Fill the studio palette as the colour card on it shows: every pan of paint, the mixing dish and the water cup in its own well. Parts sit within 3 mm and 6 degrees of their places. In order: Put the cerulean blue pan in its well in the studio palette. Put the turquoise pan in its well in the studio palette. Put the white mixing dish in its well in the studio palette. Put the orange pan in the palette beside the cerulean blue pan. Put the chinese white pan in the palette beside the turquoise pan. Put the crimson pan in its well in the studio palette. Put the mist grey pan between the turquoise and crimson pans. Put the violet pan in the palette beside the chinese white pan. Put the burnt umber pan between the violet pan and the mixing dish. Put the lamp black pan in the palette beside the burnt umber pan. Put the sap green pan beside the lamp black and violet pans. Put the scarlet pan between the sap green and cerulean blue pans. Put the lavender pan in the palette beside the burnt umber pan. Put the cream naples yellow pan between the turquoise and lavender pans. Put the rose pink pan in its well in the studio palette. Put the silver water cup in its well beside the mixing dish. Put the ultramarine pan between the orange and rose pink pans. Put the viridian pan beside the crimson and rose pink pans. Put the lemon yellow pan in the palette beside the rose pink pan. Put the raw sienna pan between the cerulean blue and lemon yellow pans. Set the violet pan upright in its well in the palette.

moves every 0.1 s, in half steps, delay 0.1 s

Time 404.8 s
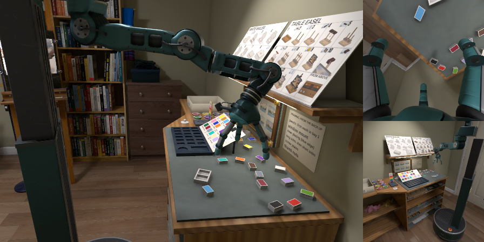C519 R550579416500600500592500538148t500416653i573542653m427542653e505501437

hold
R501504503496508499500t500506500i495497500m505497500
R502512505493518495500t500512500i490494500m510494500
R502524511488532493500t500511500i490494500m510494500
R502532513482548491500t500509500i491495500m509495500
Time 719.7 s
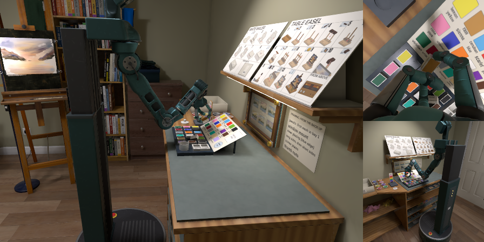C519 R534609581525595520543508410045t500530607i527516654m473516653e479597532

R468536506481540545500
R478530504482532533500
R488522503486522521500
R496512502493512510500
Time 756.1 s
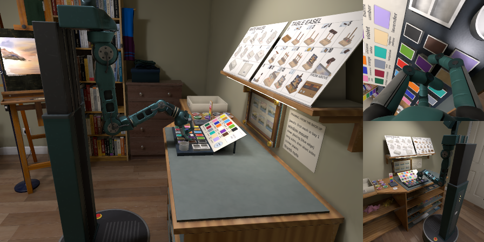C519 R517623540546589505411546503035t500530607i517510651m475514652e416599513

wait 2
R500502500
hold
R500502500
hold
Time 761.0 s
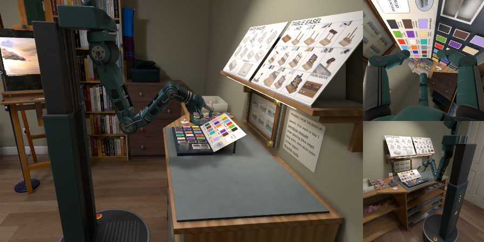C519 R529588525541572557410523536064t500460653i535520652m465520652e441595507

hold
hold
hold
hold
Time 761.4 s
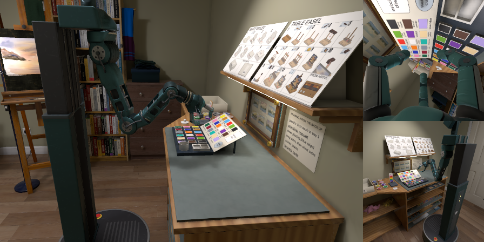C519 R529588525541572557410523536064t500460653i535520652m465520652e441595507

hold
hold
hold
hold
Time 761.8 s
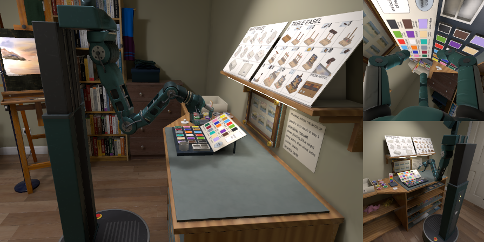C519 R529588525541572557410523536064t500460653i535520652m465520652e441595507

done
